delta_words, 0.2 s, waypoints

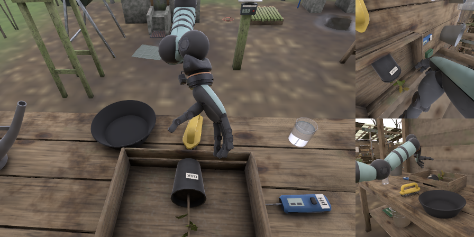R 29 416 320, -46 47 -75, 85 48 -22, 96, tips 15 -20 119, 27 114 120, 5 114 121, -17 114 117, -41 109 98. Base. Camera 624, -3 72 70, 100 4 0

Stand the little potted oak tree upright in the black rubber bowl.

R down 29 tipaway 0t500500500i500501499m500500500r500500500l500500500 B500500500
